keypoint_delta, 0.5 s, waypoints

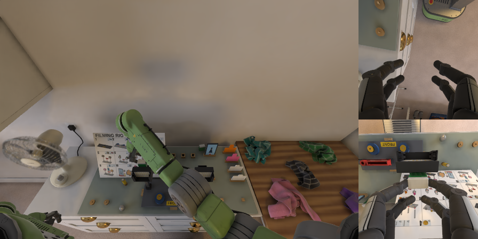R -180 604 350, -1 100 0, -100 -1 -1, 33, tips 18 -24 147, 18 25 147, -18 13 144, -18 -14 145. L -546 745 81, 0 100 0, 16 0 -99, 59, tips 18 38 146, 18 -37 147, -18 -37 147, -18 37 147. Base. Camera 887, 0 70 72, 100 0 0

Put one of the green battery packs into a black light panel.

R502535500483499497514499497t500510497i500486496m500497499r500503498 L500500500500500505501500496t500500500i500500500m500500500r500500500 B500500500
